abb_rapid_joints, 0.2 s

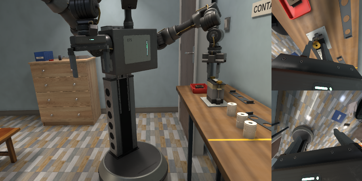R joints -23 136 20 106 -66 37 131, 448 -472 1064, 0 0 -100, 0 -100 0, 110. L joints 117 21 -116 98 -70 22 85, 542 180 954, 0 0 -100, 98 18 0, 33. Torso joints 659. Base. Camera 1037 -747 1160, -76 60 -27, 63 78 -5
T_ROB_R: MoveAbsJ [-22.6,135.9,19.5,105.8,-66.3,36.7,131.1], vmax, fine, tool0;
T_ROB_R: g_MoveTo 110.0;
T_ROB_L: MoveAbsJ [116.6,20.9,-116.4,98.1,-70.4,22.3,85.3], vmax, fine, tool0;
T_ROB_L: g_MoveTo 32.8;
Set_torso [659.3];
Set_base [0.0,0.0,0.0];

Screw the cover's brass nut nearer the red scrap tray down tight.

T_ROB_L: MoveAbsJ [116.2,20.9,-115.9,97.8,-70.9,22.1,114.1], vmax, fine, tool0;
